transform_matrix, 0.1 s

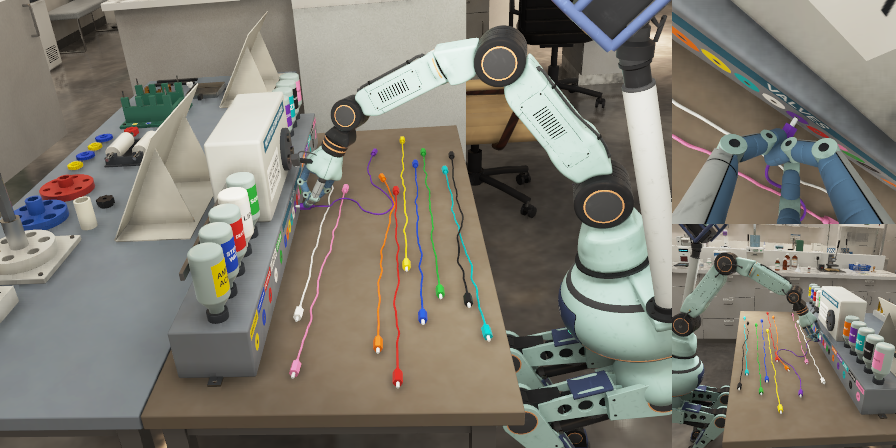R 646 -101 57, 49 -1 -87, 10 -99 7, 6, tips 0 -6 144, -11 -6 126, -5 14 148. Base. Camera 403 1345 767, 11 -88 -47, -99 -8 -9
matrix: 0.866 0.103 0.489 0.646 0.126 -0.992 -0.014 -0.101 0.484 0.074 -0.872 0.057; gripper: 0.006; thumb: 0.000 -0.006 0.144; index: -0.011 -0.006 0.126; middle: -0.005 0.014 0.148
base: 0.000 0.000 0.000

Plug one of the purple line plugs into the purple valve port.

matrix: 0.840 0.103 0.533 0.649 0.128 -0.992 -0.009 -0.101 0.528 0.076 -0.846 0.057; gripper: 0.000; thumb: 0.000 0.007 0.136; index: -0.010 -0.006 0.127; middle: 0.003 -0.002 0.141
